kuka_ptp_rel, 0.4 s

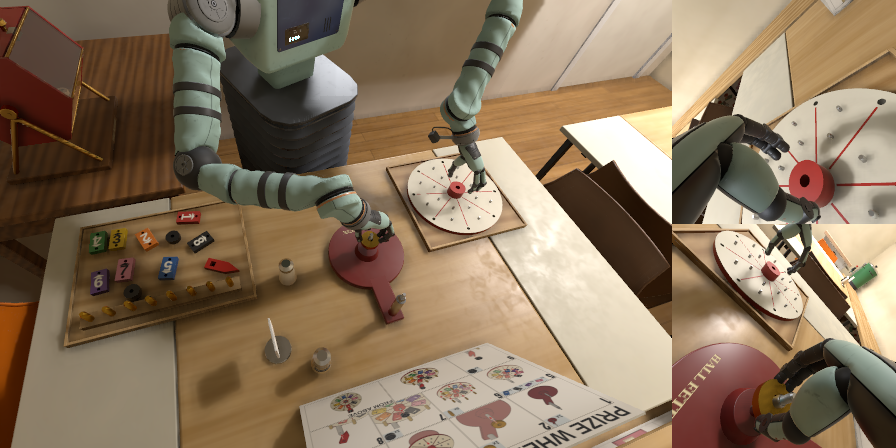R joints 44 40 -32 91 87 -77 -3, 543 -144 77, 3 -1 -100, 49 87 1, 34, tips 13 14 104, 18 60 105, 4 60 105. L joints 100 51 -119 102 -155 54 -86, 556 179 71, 0 0 -100, -100 -6 0, 57, tips 13 -5 105, 18 -74 106, 3 -75 105. Torso joints 215. Base. Camera 765 -479 706, -40 39 -83, 62 78 7

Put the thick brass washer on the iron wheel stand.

R: PTP_REL {A1 -1.76, A2 -1.85, A3 -0.52, A4 -3.04, A5 -2.24, A6 3.15, A7 -4.01}
R: GRIP(18.7)
L: GRIP(57.3)
